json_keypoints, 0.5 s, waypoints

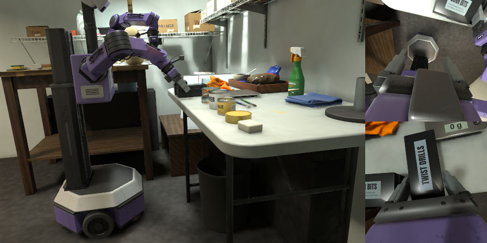R 512 -199 783, 61 0 -79, 1 -100 1, 84. L 380 0 936, 0 0 -100, 0 -100 0, 94. Camera 258 -1555 952, 16 96 -24, 98 -18 -4
{"right": {"points": [438.1, -199.5, 877.5, 511.3, -147.4, 782.5, 512.4, -251.0, 783.1]}, "left": {"points": [380.1, 0.4, 1056.0, 380.2, -56.6, 936.0, 380.2, 57.4, 936.0]}}

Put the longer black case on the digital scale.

{"right": {"points": [443.3, -199.6, 860.5, 516.5, -147.4, 765.6, 517.7, -251.1, 766.2]}, "left": {"points": [380.0, 0.3, 1056.0, 380.0, -56.7, 936.0, 380.0, 57.3, 936.0]}}
